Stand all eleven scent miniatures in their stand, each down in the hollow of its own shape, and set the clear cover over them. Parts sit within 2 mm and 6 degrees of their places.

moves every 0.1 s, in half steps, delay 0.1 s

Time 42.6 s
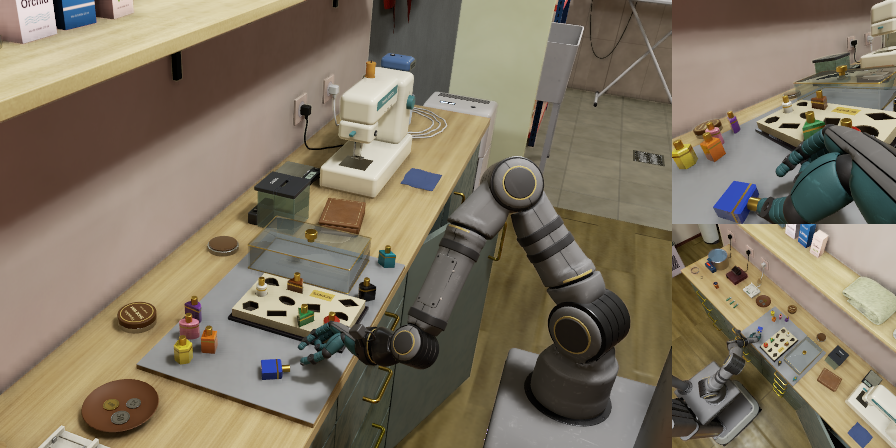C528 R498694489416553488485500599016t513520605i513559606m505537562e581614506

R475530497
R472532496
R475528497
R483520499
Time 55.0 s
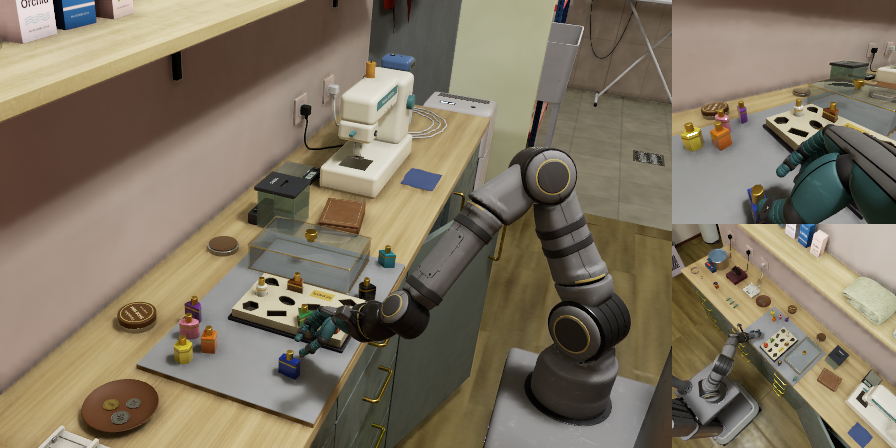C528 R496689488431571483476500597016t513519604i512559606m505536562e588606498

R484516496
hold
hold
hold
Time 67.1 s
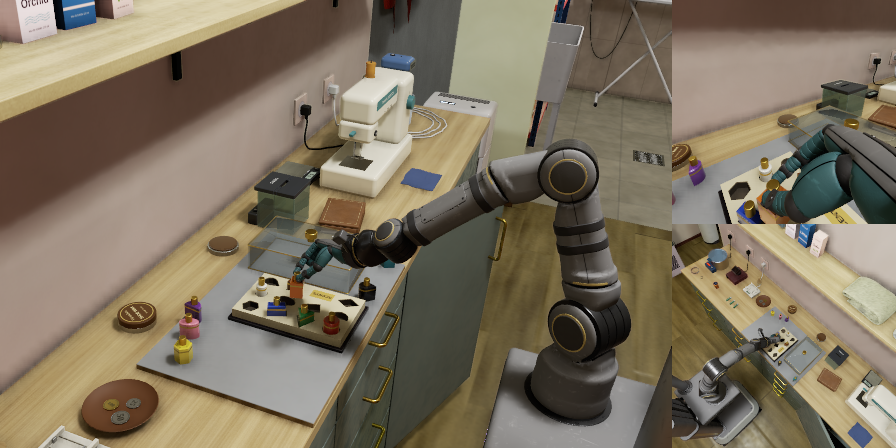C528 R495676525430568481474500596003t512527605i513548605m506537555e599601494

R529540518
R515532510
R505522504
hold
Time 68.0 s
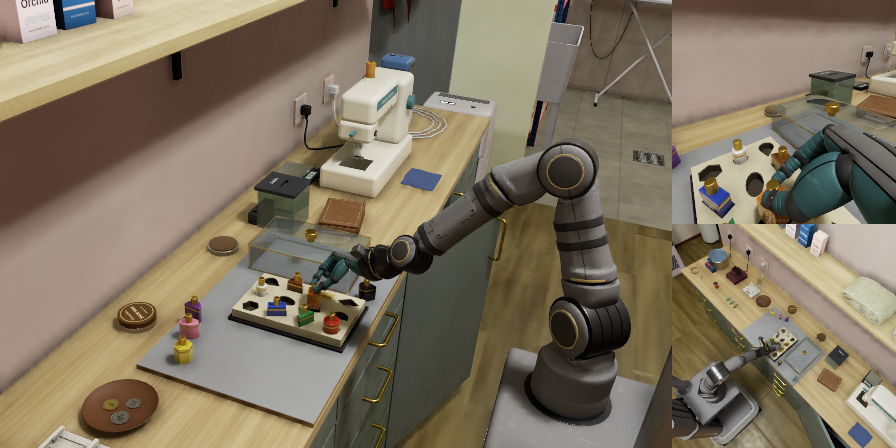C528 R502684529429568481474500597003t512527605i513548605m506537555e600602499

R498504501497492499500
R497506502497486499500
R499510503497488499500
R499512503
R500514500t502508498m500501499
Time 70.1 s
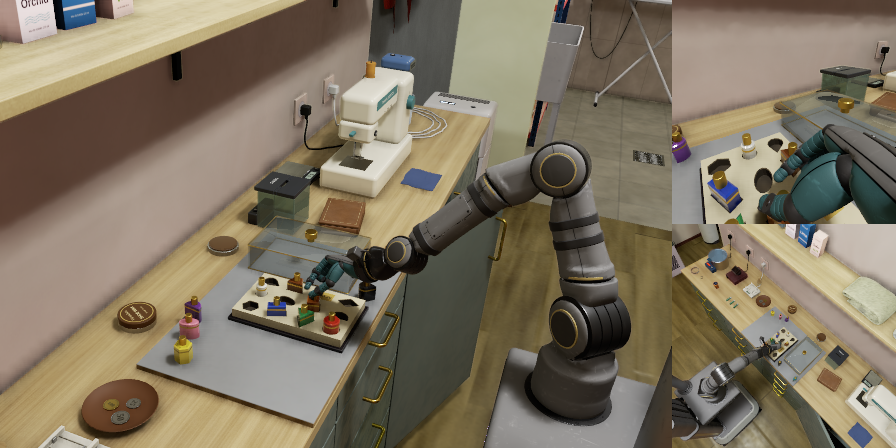C528 R498686528431568476468501595011t513522605i513554606m506537554e598604503

R402488449m499500505
R394492440501498502500
R393496434m500500502
R393500431501500502500m500500502
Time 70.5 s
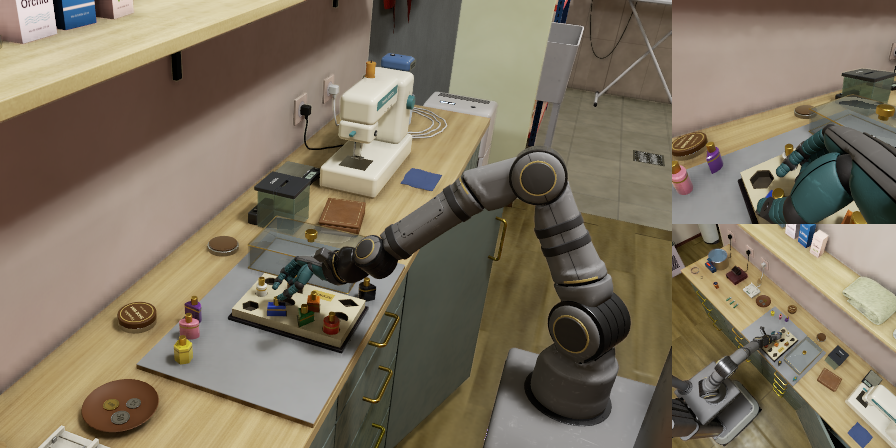C528 R482684520430567475468501595016t513520605i513559606m505537560e588607501

R399502428
R403504428499500503500
R416504434
R429506440e446548488
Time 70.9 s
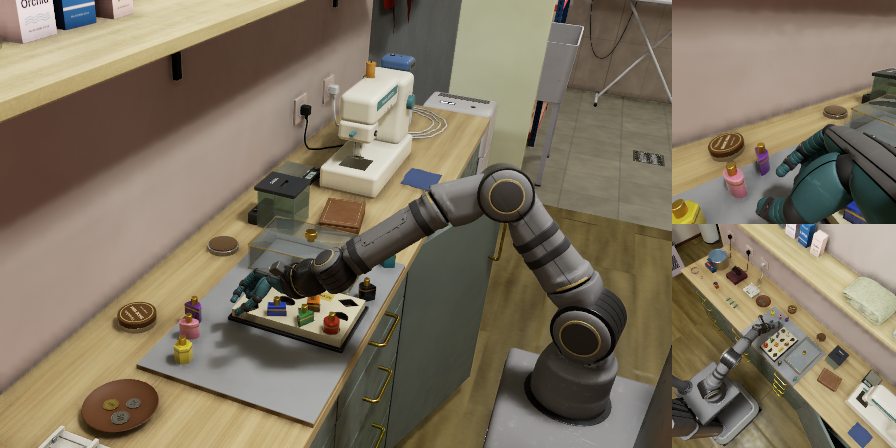C528 R464684507430567475468501595016t513520605i513559606m505537562e575615498

R444508450
R458510460501500502500
R471510475
R482508485
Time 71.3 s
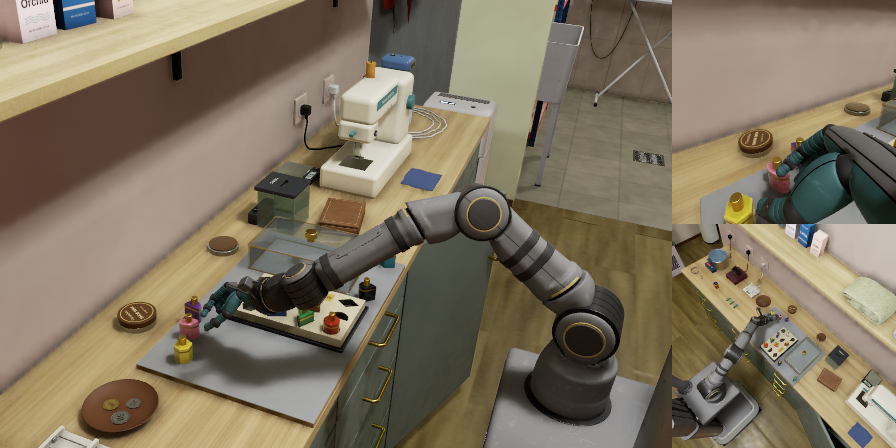C528 R453685498429566475467501595016t513520605i513559606m505537562e566623496

R492504495499500503500
hold
hold
hold
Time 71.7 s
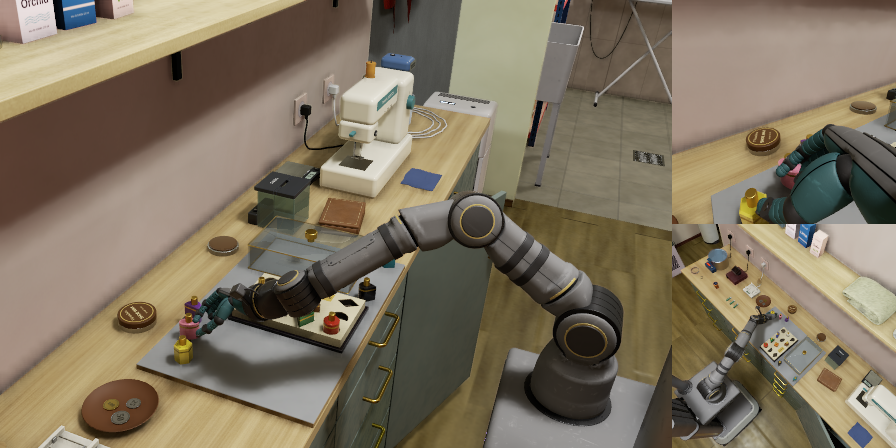C528 R450687496429566475467500595016t513520605i513559606m505537562e564625495

R489508497
R478518494
R471526490
R469526491
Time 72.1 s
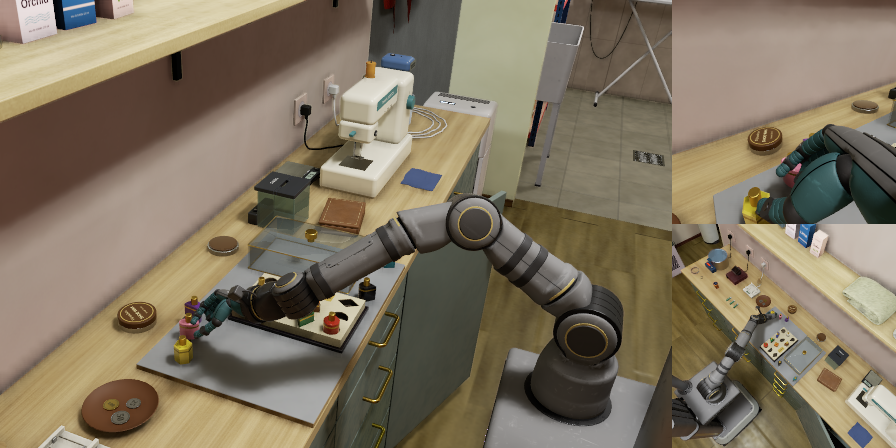C528 R449688495429566475467500594016t513520605i513559606m505537562e563627494

R477520493
R484514496
hold
hold
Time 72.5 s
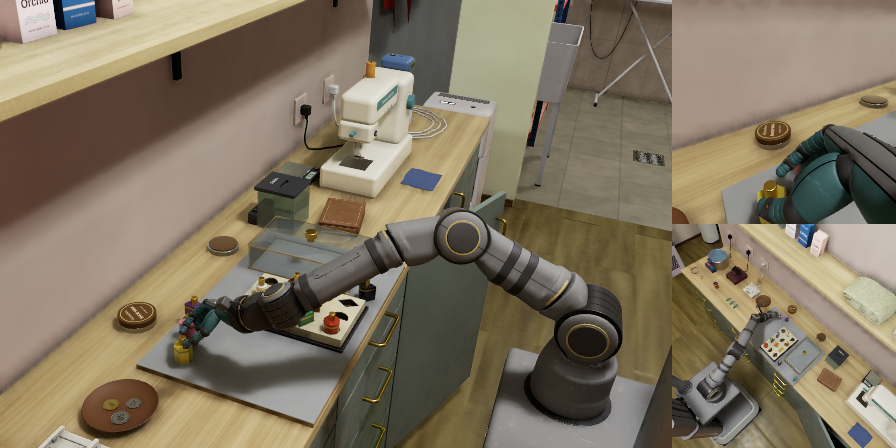C528 R444692494429566475467500594016t513520605i513559606m505537562e559632493

hold
hold
R501500502t500506500i500494500
hold
Ri500494500
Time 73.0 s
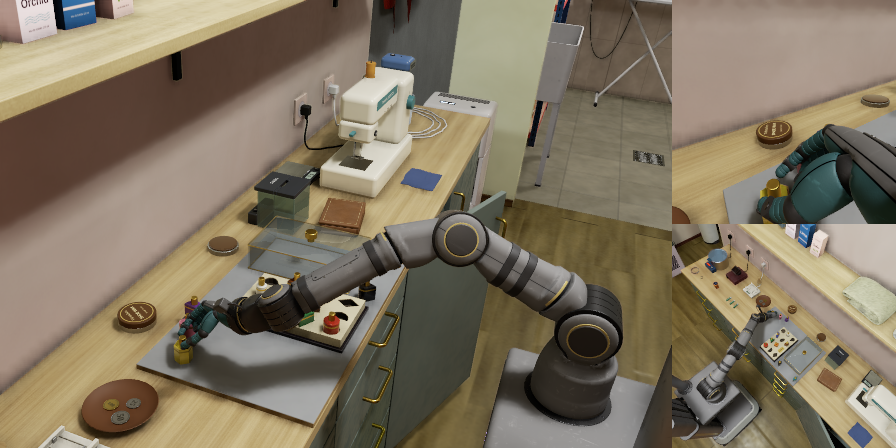C528 R444692493429565475467500595012t513522605i513557606m505537562e559633493

Rt500505500i501494500
Rt500505500i501494500
Rt500505500i501494500
Rt500501499i500497499
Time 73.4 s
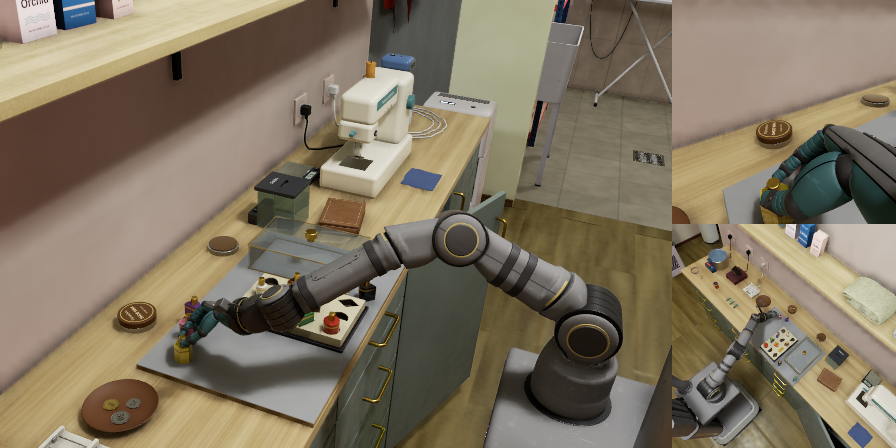C528 R444692493429565475467500595004t513527605i514550606m505537562e559633493

Rt500505498i500494498
Rt500508497i501492497m500500497
hold
R501494502500504500500
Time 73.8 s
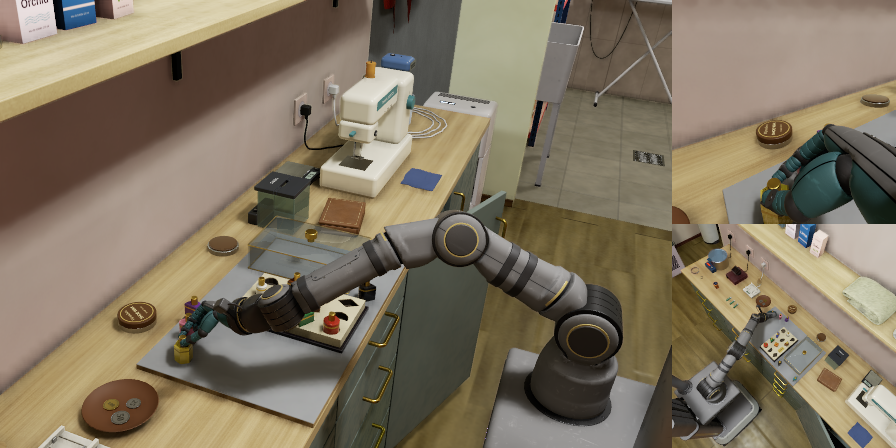C528 R444692493429565475467500595003t513528604i513549606m505537560e559633493

R503486505500508500500t501507498m500500497
R509476511500516500500
R521470523500522500500
R533470536500530500500m500500498
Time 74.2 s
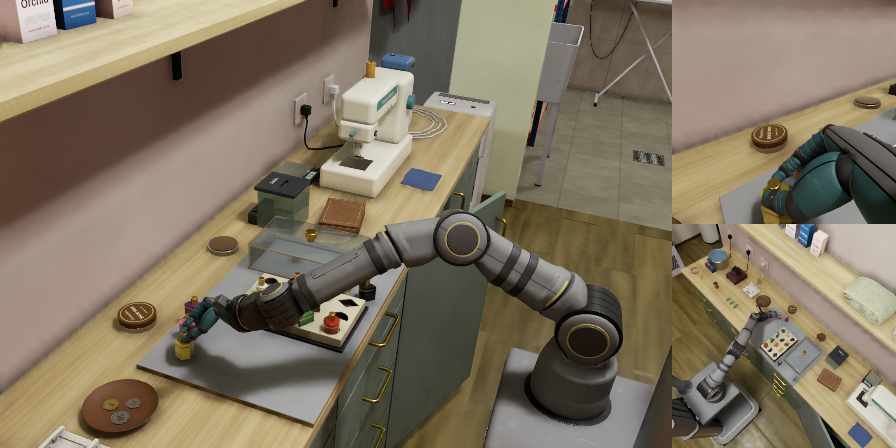C528 R445690495427566480473500596003t513528604i514549606m505537557e559632492

R545472552500534500500
R554476568500538500500
R562480577500540500500m500500498
R565486582500540500500
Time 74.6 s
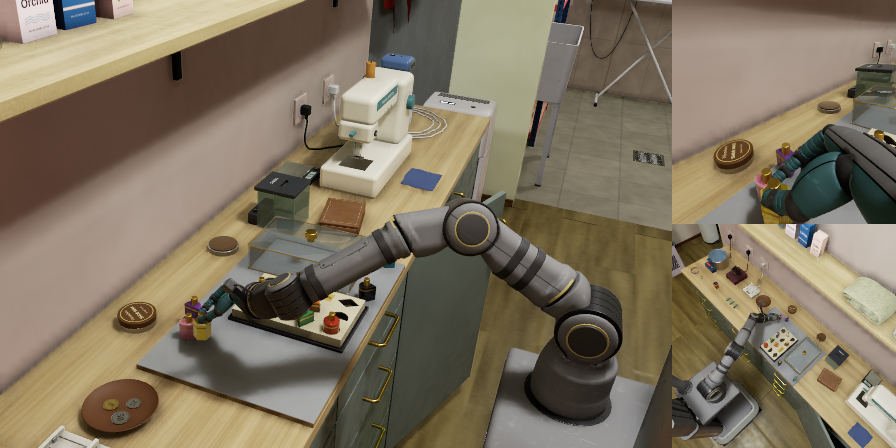C528 R452685504424565495493500600003t513528604i514549606m505537556e562627492

R567490581500540500500
R562494577500540500500
R555496569500540500500
R546498557499536498500
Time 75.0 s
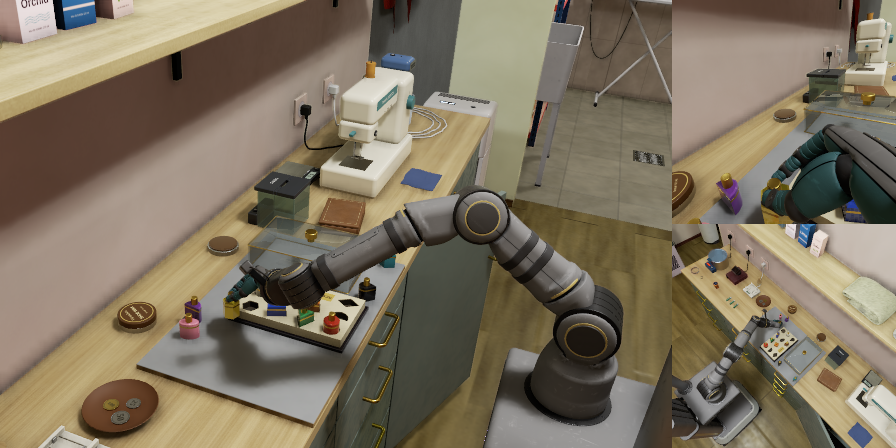C528 R464684519425565513518500598003t513528604i514549606m505538554e566622494

R536500544501530497500
R527502533502524499500
R518504522500518500500
R510502513
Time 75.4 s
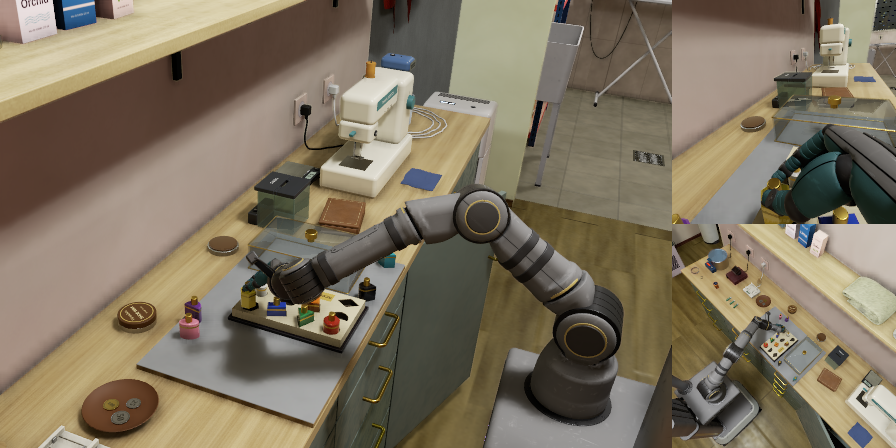C528 R470684527429566526535500594003t513528604i514549606m505538554e566622495

hold
hold
hold
R501500502
R499504503500498500500
